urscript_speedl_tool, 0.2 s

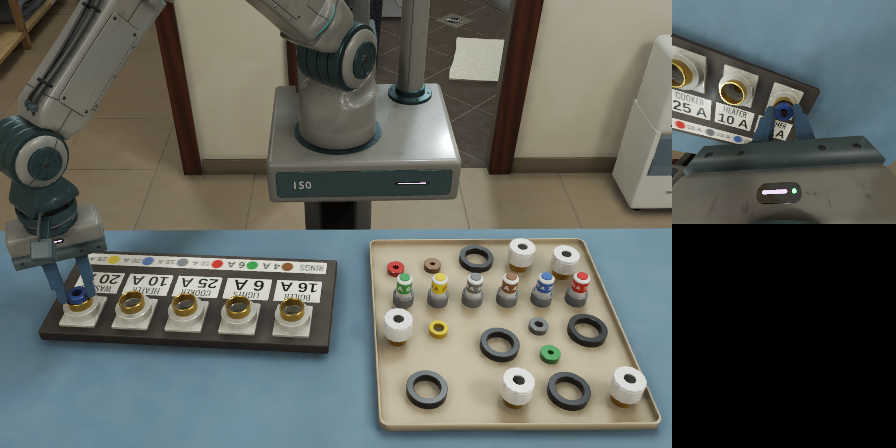R -362 643 642, -1 100 0, -93 -1 -36, 25. Base. Camera 710, -1 64 77, 100 1 0

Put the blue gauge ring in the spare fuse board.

speedl(in_tool([0.000, 0.000, 0.000, 0.00, 0.00, -0.02]), a=5)
rq_move(173)
set_base([0.000, 0.000, 0.00])
